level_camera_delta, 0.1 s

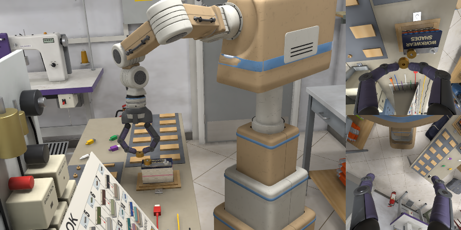R 154 96 1488, 0 100 0, -79 0 -61, 126, tips 0 -74 146, 0 74 147. L -130 507 946, -1 98 -17, 100 0 -3, 18, tips 0 18 130, 0 -16 131. Base. Camera 623, -2 38 93, 100 6 0

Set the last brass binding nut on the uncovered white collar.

R500500500 L553503493499492499485t500494497i500510495
